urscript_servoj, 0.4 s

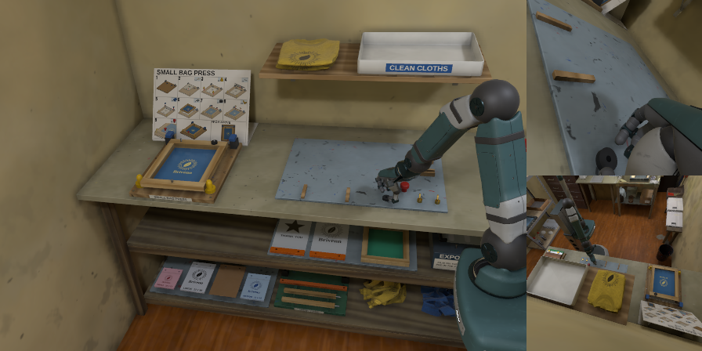R joints 56 16 132 -5 0, 335 -375 16, 0 0 -100, 56 -83 0, 19, tips 17 23 107, 17 71 108, 6 43 74. Torso joints 505. Base. Camera 365 924 1004, 24 -79 -57, -97 -24 -7
servoj([0.9706, 0.2808, 2.2967, -0.0810, 0.0011])
rq_move(203)
set_thumb([0.017, 0.023, 0.107])
set_index([0.017, 0.071, 0.108])
set_middle([0.006, 0.043, 0.074])
set_torso([0.505])
set_base([0.000, 0.000, 0.0000])

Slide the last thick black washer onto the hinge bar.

servoj([0.9708, 0.3201, 2.3011, -0.1253, 0.0010])
rq_move(207)
set_thumb([0.017, 0.025, 0.107])
set_index([0.017, 0.069, 0.108])
set_base([0.000, 0.000, -0.0002])
